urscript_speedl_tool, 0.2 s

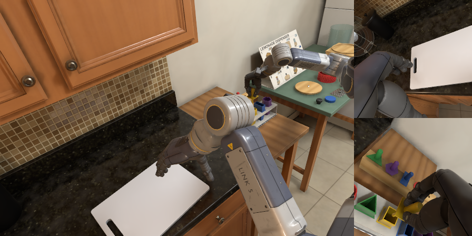R 264 605 948, 0 100 -1, -60 0 80, 8, tips 15 33 124, 24 55 125, 6 57 126, -10 43 56, -22 41 51. L -42 458 396, 0 100 0, 91 0 -42, 96, tips 15 12 123, 21 -106 124, 4 -106 125, -13 -107 122, -28 -104 102. Base. Camera 795, -9 59 80, 99 15 0

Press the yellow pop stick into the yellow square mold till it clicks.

speedl(in_tool([-0.001, 0.007, 0.103, 0.17, 0.10, 0.02]), a=5) # right
rq_move(255) # right
set_thumb([0.000, 0.000, 0.000]) # right
set_index([0.000, 0.000, 0.000]) # right
set_middle([0.000, 0.000, 0.000]) # right
set_ring([0.000, 0.000, 0.000]) # right
set_little([0.000, 0.000, 0.000]) # right
speedl(in_tool([0.000, 0.000, 0.000, 0.00, 0.00, 0.00]), a=5) # left
rq_move(0) # left
set_thumb([0.000, 0.000, 0.000]) # left
set_index([0.000, 0.000, 0.000]) # left
set_middle([0.000, 0.000, 0.000]) # left
set_ring([0.000, 0.000, 0.000]) # left
set_little([0.000, 0.000, 0.000]) # left
set_base([0.000, 0.000, 0.00])
